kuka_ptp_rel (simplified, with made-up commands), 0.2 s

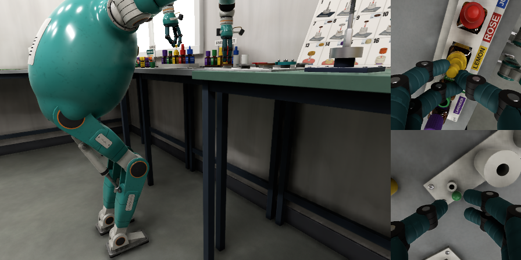R joints 137 76 -107 101 111 -77 169, 526 -244 904, 0 0 -100, -53 -85 0, 17, tips 0 -18 146, 12 17 147, -12 17 147. L joints 130 48 -67 117 -77 93 -65, 394 4 982, 14 -6 -99, -96 -26 -12, 0, tips 0 7 144, 12 -14 147, -12 2 142. Torso joints 371. Base. Camera -270 -1100 883, 56 78 -28, 81 -58 -2

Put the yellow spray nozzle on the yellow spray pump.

L: PTP_REL {A1 -0.70, A2 0.05, A3 0.08, A4 0.34, A5 -0.52, A6 -0.27, A7 -1.90}
